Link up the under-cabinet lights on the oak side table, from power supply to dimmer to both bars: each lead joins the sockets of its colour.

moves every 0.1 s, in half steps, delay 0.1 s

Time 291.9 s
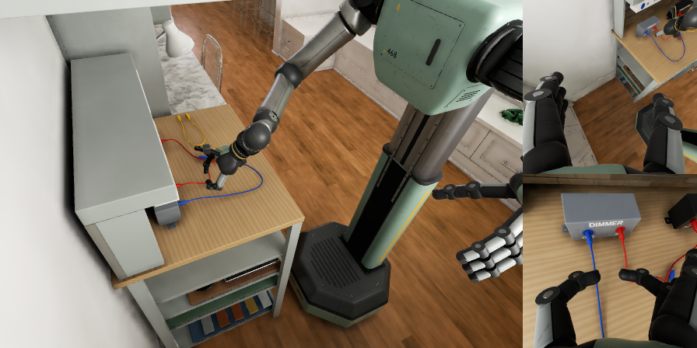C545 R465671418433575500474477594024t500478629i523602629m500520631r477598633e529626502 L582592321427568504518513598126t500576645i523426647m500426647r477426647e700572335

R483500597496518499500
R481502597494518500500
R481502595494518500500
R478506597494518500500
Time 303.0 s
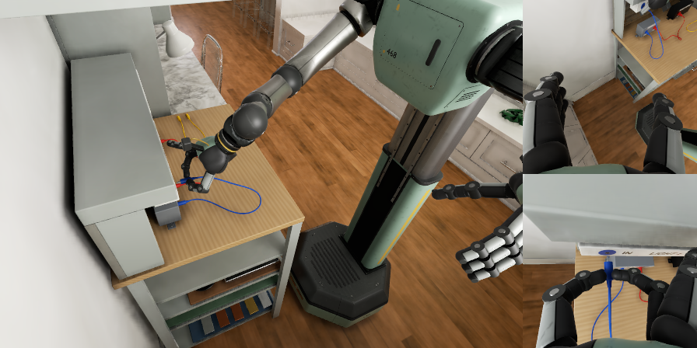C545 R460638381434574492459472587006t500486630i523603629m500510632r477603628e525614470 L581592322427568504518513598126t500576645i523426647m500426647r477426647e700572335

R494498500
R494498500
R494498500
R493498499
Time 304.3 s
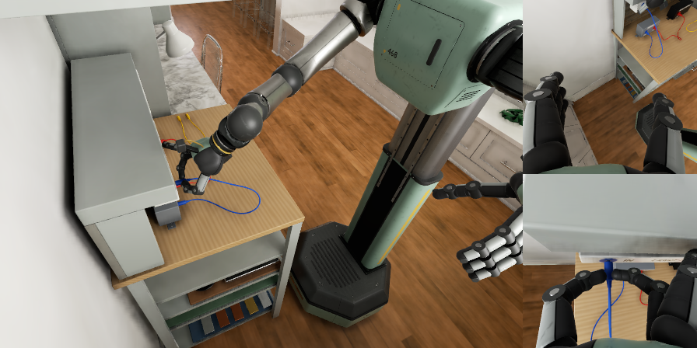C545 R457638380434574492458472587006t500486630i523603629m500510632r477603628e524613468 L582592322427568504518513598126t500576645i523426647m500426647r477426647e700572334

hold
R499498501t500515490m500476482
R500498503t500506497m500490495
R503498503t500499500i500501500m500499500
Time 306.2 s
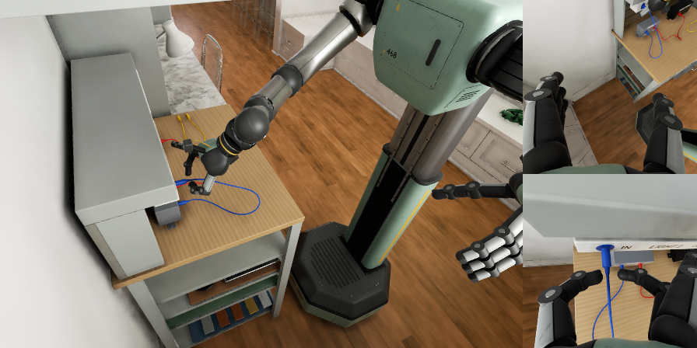C545 R461640382433574496463472589019t500481629i523603629m500518631r477603629e525614470 L582592322427568504518513598126t500576645i523426647m500426647r477426647e700572335

R500496503m500495500
Rt500504500m500495500
Rt500503500m500495500
Rt500503500m500495500
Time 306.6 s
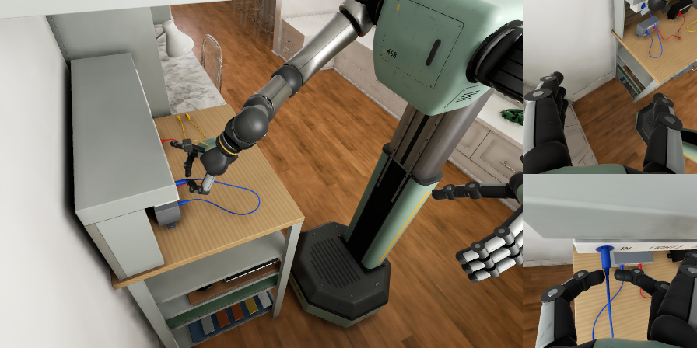C545 R461640382433574496463472589011t500485629i523603629m500513631r477603629e525614470 L582592321427568504518513598126t500576645i523426647m500426647r477426647e700572335

R500498503t500503500m500495500
R497498503t500499500m500495500
R496496501t500498500m500495500
R494496500t500499500m500499500
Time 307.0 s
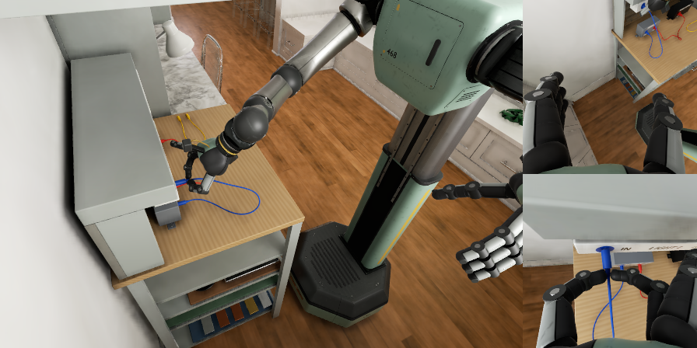C545 R460640382433574496463472589003t500487629i523603629m500508631r477602629e524614470 L582592321427568504518513598126t500576645i523426647m500426647r477426647e700572335

R493496499t500508496i500498501m500490493r500498501
R490498498t500515491i500496504m500480484r500495504
R487498498t500520487i500494505m500473476r500494505
R486498500i500494505r500494505
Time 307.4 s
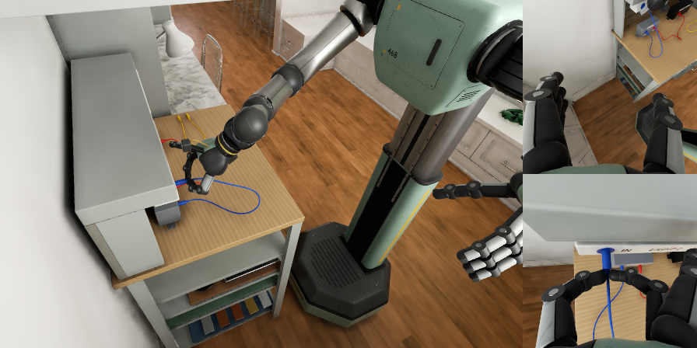C545 R460639381433574496463472589002t500487628i523600631m500506630r477600631e524614469 L582592322427568504518513598126t500576645i523426647m500426647r477426647e700572334

R486498500i500494505r500494505
R483498500i500494505r500493505
Ri500493505r500493504
Ri500495503r500493504
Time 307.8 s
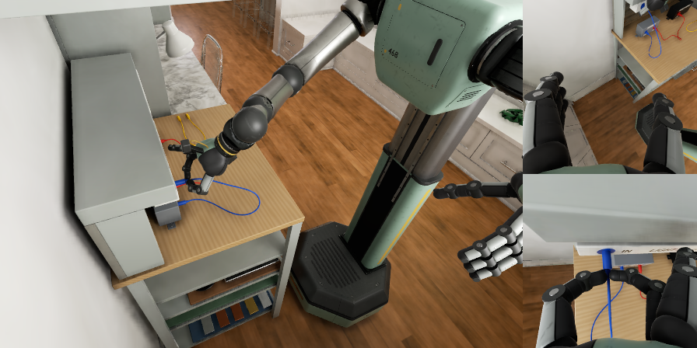C545 R460639381433575496463472588002t500487628i523594636m500507631r477593637e524613468 L582592322427568504518513598126t500576645i523426647m500426647r477426647e700572334

Ri500497502r500493504
Ri500497502r500493504
R484498498i500495503r500493504
R489498500i500497502r500494503
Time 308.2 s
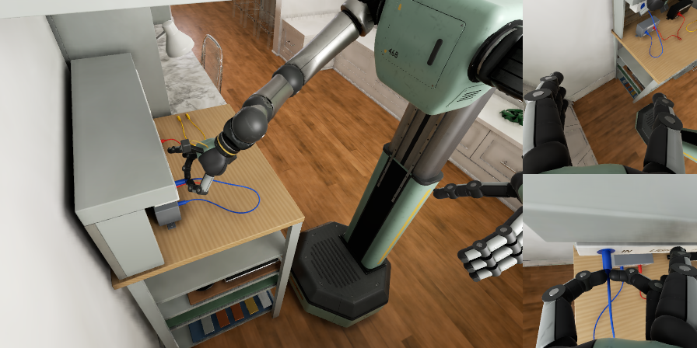C545 R460639381433574496463472588002t500487628i523589640m500507631r477585642e524613468 L582592322427568504518513598126t500576645i523426647m500426647r477426647e700572334

R493496501
R497496503
R499494504
R501494504
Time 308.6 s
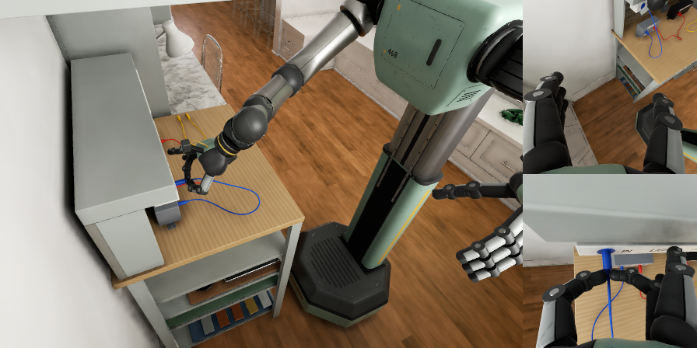C545 R460639381433574496463472588001t500487628i523586642m500507631r477579645e524614469 L581592322427568504518513598126t500576645i523426647m500426647r477426647e700572334

R503494506
hold
Rt500520486i500501499m500471474r500499500
hold
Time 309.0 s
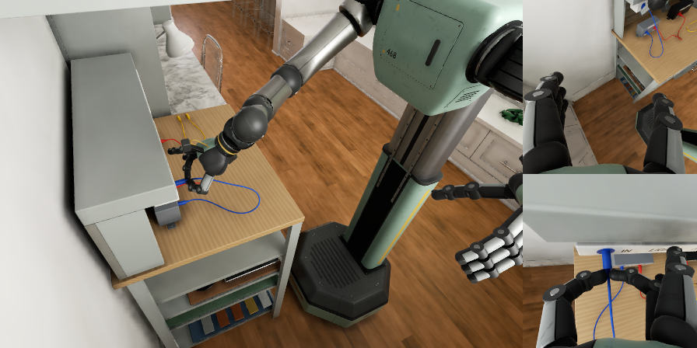C545 R460639381433575496463472589001t500488629i523586642m500507631r477579645e524614469 L581592321427568504518513598126t500576645i523426647m500426647r477426647e700572335

hold
Ri500498501m500470473
hold
Rt500520485i500497502m500471473
Rt500514490i500503498m500479482r500506497
Rt500501497i500511493m500498493r500517491
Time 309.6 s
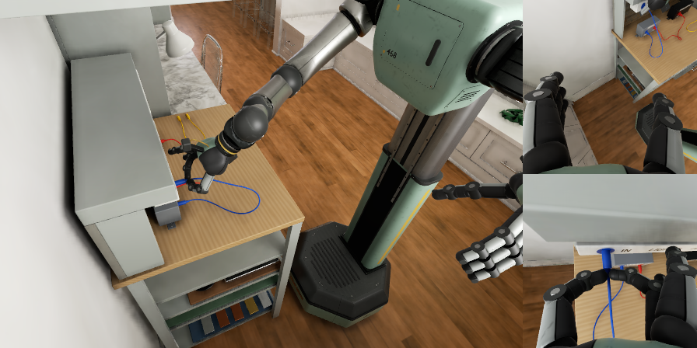C545 R460639382433575496463472589001t500488630i523584643m500506632r477578645e524614469 L581592321427568504518513598126t500576645i523426647m500426647r477426647e700572335

Rt500492499i500515489m500512498r500520488
Rt500490501i500511492m500515499r500516489
R503498503t500490501m500515502r500511491
Rt500495500i500504496m500507501
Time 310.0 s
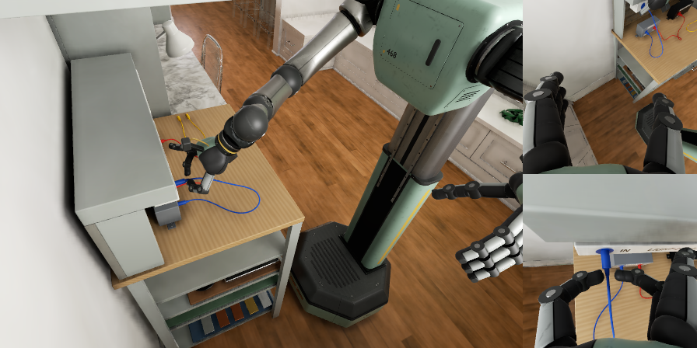C545 R460639382433574496463472589017t500481629i523596635m500517630r477598633e524614469 L581592322427568504518513598126t500576645i523426647m500426647r477426647e700572335

Rm500502500
Ri500504497
Ri500503497m500499500
hold
Ri500504497
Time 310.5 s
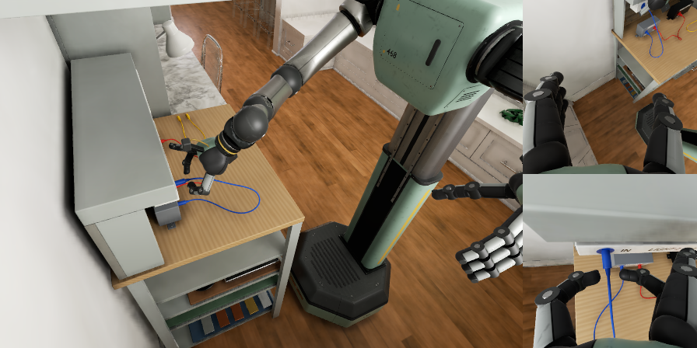C545 R460639382433574496463472589024t500478629i523596635m500520630r477603629e524614469 L581592321427568504518513598126t500576645i523426647m500426647r477426647e700572335

R500498503i500504497
hold
R503496503i500504496
R513482504i500504496
R525466506i500503497
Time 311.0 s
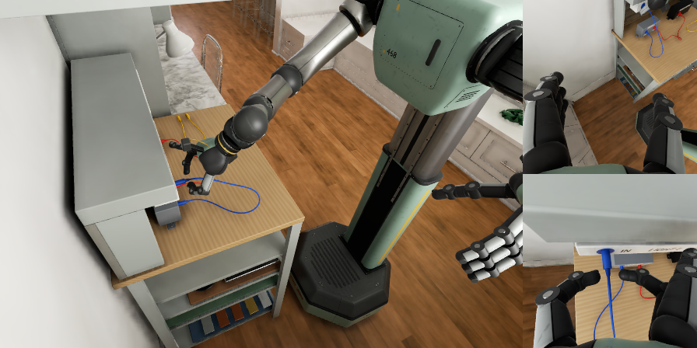C545 R460639382433574496463472589024t500478629i523599632m500520630r477603629e524614469 L581592321427568504518513598126t500576645i523426647m500426647r477426647e700572335

R542454509497498500500
R558450516497494500500
R569464533499490499500
R577480550499488499500e529546541
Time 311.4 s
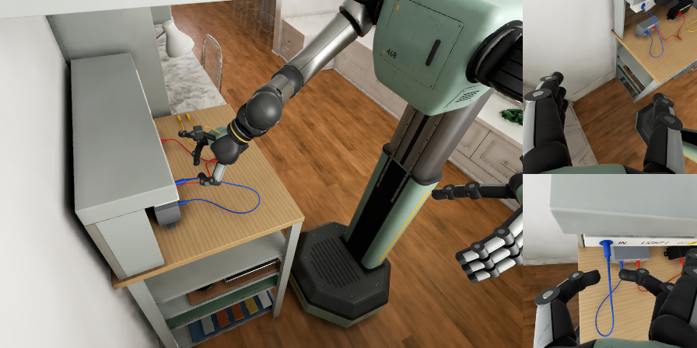C545 R469630383434574493461473588024t500478629i523602629m500520630r477603629e525616471 L581592321427568504518513598126t500576645i523426647m500426647r477426647e700572335

R577498565496486499500
R573512572496484499500
R567526574496480499500
R561534571496480499500
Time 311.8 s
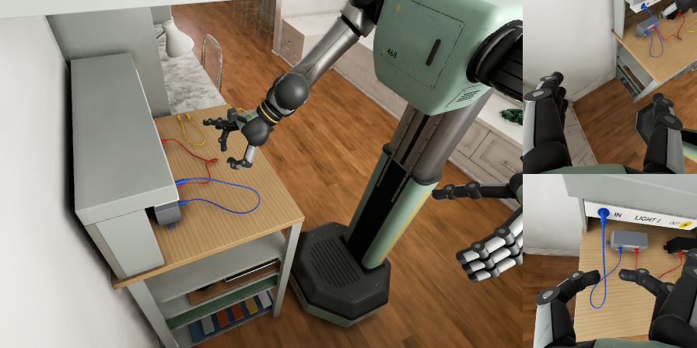C545 R486629395436575484451476584024t500478629i523602629m500520630r477603629e533627484 L582592322427568504518513598126t500576645i523426647m500426647r477426647e700572335

R560542570496480496500
R559546566496480496500
R557552564496480499500
R556556566496480499500e584524597
